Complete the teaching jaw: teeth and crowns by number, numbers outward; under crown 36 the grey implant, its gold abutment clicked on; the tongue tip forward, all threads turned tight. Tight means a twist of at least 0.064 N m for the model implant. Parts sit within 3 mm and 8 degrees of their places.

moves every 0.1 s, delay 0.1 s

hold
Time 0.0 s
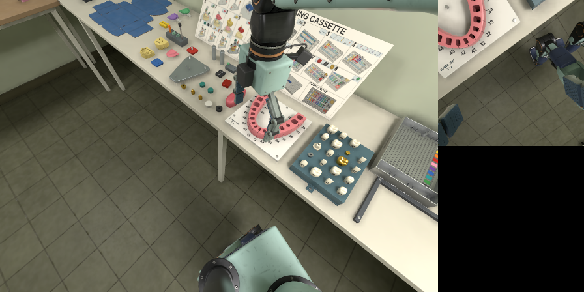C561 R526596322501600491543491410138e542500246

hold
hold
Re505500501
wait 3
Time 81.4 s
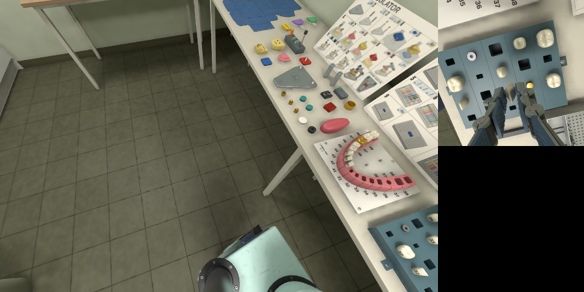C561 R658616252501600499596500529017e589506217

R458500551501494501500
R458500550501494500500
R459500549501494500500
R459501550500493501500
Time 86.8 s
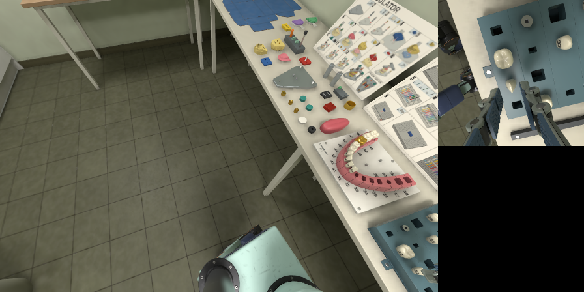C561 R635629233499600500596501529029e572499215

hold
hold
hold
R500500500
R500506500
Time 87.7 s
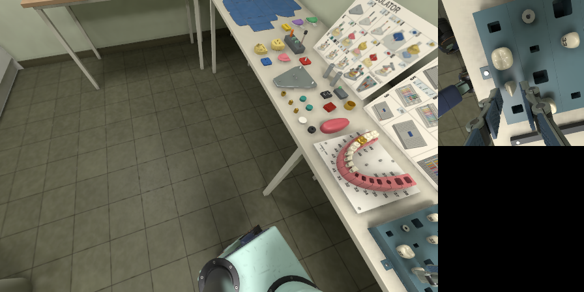C561 R635635233499600499596501529029e577501214

R500507500
R500503500501500500485
hold
hold
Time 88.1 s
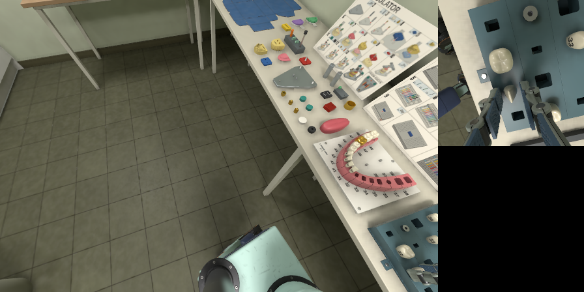C561 R635639233499600500596501529028e580502214

hold
hold
hold
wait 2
R500491500
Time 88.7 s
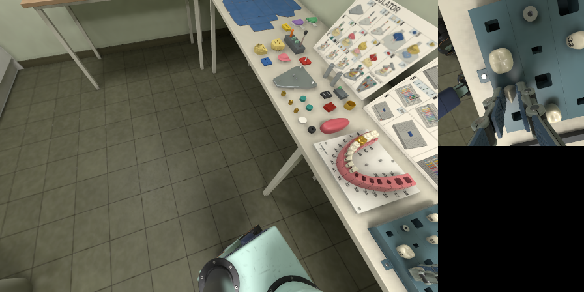C561 R635639233499600500596501529019e580502214

R500480500
R500469500
R500462502
R498463509500498500500
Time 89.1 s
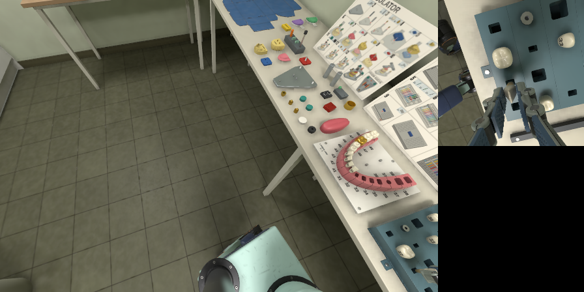C561 R635629233500600500596500529019e574500214

R495468520499495500500
R491479539500490500500
R487488556500485501500
R485496565500483501500
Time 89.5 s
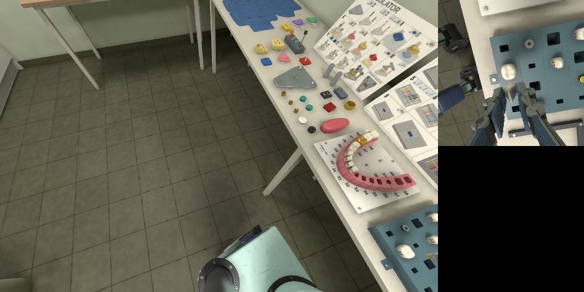C561 R632617245500600500592500539019e565497217

R485500568501483500500
R484501568501483500500e521506511
R484502567501483500500
R485505566501483500500
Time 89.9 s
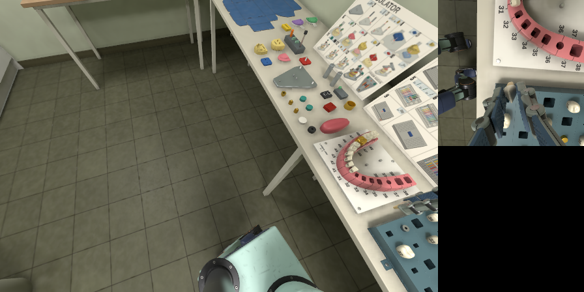C561 R625616274500600499579501561019e571499222

R486507562501484500500
R490509546501488500500
R494510527502493500500
R497507512502497500500
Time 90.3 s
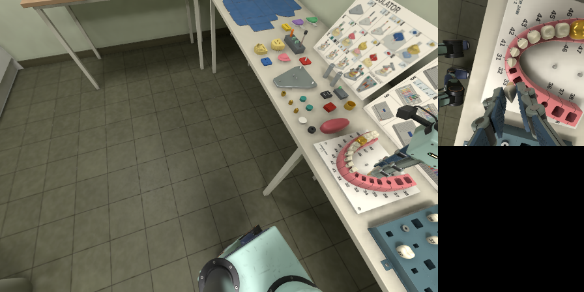C561 R620620297500600499565501576019e582505231

hold
hold
hold
hold
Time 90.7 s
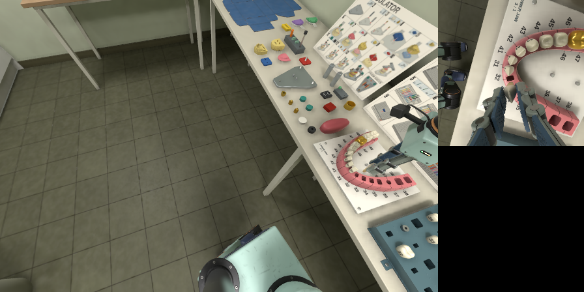C561 R619621299500600500564500577019e583506233

R500511499
R500522499
R501527500
R501524500
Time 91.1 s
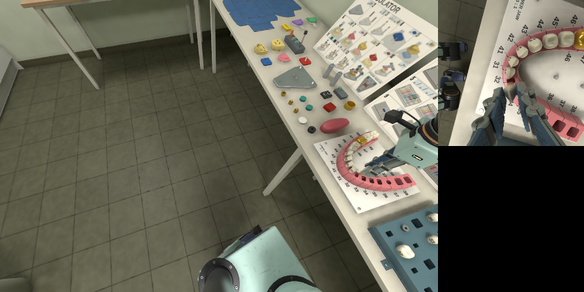C561 R619627299500600500564500577019e585507234

R500520500
R500515500
R500509500
R500505500
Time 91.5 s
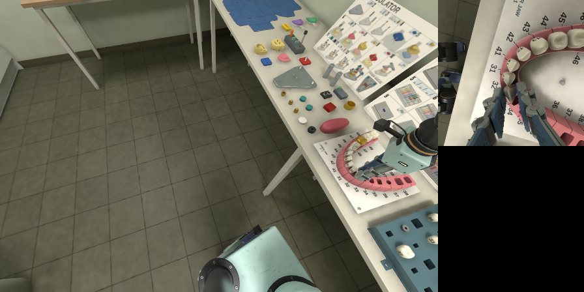C561 R619635299500600500564500577019e590510237

hold
R500501500
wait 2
R500501500499500500510
R500501500499500500508
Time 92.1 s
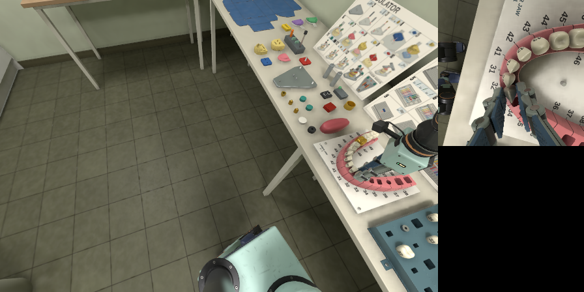C561 R619636299500600500564500577019e590511237

hold
hold
R500496500
R500489500
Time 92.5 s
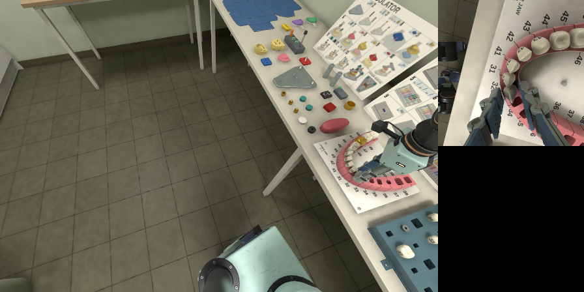C561 R619636299500600499564501577027e590511238

R500481500
R500474500
R503474496500501500505
R507481490500503500500
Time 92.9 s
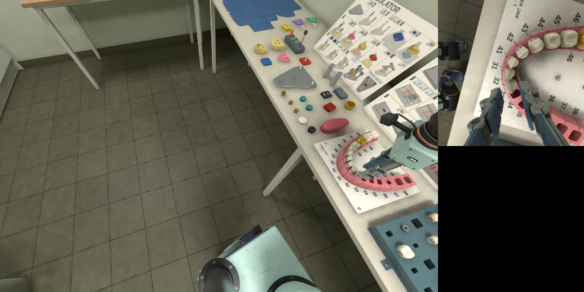C561 R619627299500600499564500577027e587508235

R516490480500507500500
R526495466500512500500
R534497455500516500500
R536499451500517500500
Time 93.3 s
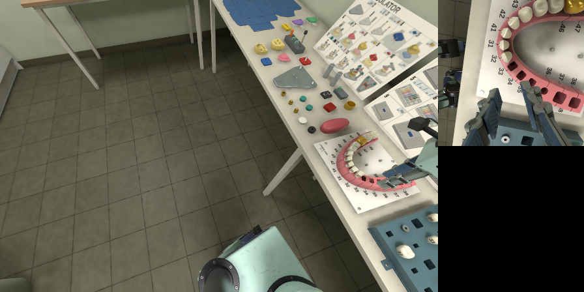C561 R628623288500600500574500568032e584505230

R537501451500518501500
R537502452500518500500
R536505452499517500500
R535508453499516500500
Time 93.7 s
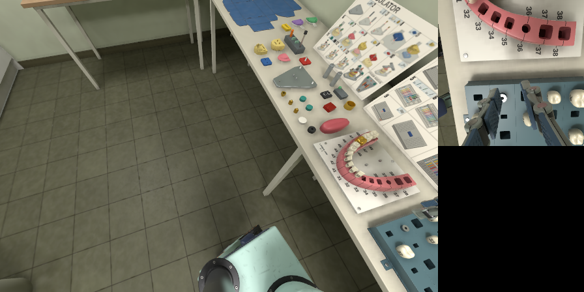C561 R644623267500600500589500546032e585505223

R530511461500514500500
R520514473500510499500
R511512486499505499500
R504506495
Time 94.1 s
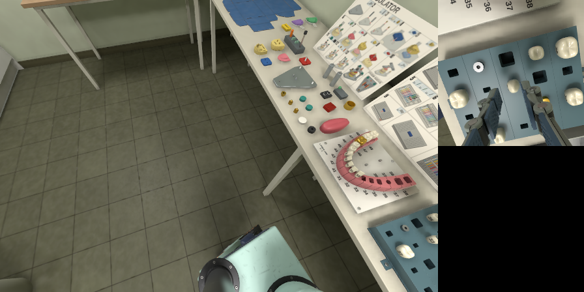C561 R655628252499600500596501529032e591508218

hold
hold
hold
hold
